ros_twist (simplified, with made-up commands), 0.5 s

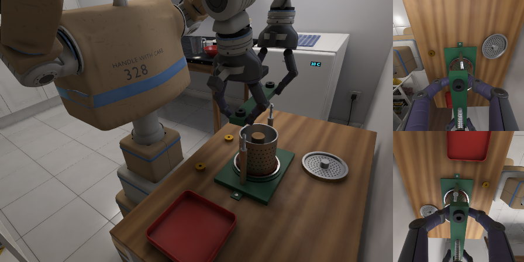R 451 -87 214, 0 17 -98, -100 1 0, 27, tips 0 -21 145, 0 22 146. L 451 78 215, 0 -17 -98, 100 -1 0, 27, tips 0 22 145, 0 -22 146. Base. Camera 640 -469 459, -53 65 -54, 80 59 -9

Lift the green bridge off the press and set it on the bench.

right_twist: {linear: {x: -0.211, y: 0.004, z: -0.026}, angular: {x: 0.00, y: 0.00, z: 0.00}}
right_gripper: {position: 0.012}
right_thumb: {thumb_x: 0.000, thumb_y: 0.000, thumb_z: 0.000}
right_index: {index_x: 0.000, index_y: 0.000, index_z: 0.000}
left_twist: {linear: {x: -0.210, y: 0.004, z: -0.027}, angular: {x: 0.00, y: 0.00, z: 0.00}}
left_gripper: {position: 0.013}
left_thumb: {thumb_x: 0.000, thumb_y: 0.000, thumb_z: 0.000}
left_index: {index_x: 0.000, index_y: 0.000, index_z: 0.000}
cmd_vel: {linear: {x: 0.000, y: 0.000}, angular: {z: 0.000}}
